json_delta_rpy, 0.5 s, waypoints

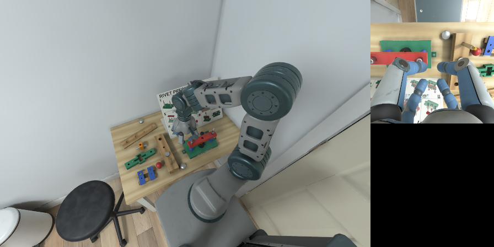R 355 -56 179, 0 -2 -100, 72 69 -1, 36, tips 0 -28 158, 27 0 158, 0 27 158, -28 0 157. Base. Head -28 52. Camera 6 128 793, 54 -29 -79, -47 -88 0

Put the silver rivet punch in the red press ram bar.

{"arm": {"position": {"x": 13.1, "y": 97.3, "z": -49.4}, "rotation": {"roll": 0.7, "pitch": 0.1, "yaw": 0.0}, "thumb": {"thumb_x": 0.0, "thumb_y": 0.7, "thumb_z": -0.4}, "index": {"index_x": 0.4, "index_y": 0.0, "index_z": 0.3}, "middle": {"middle_x": 0.0, "middle_y": 0.8, "middle_z": 0.3}, "ring": {"ring_x": -0.3, "ring_y": 0.0, "ring_z": 0.2}}, "head": {"pan": 0.1, "tilt": 0.0}}
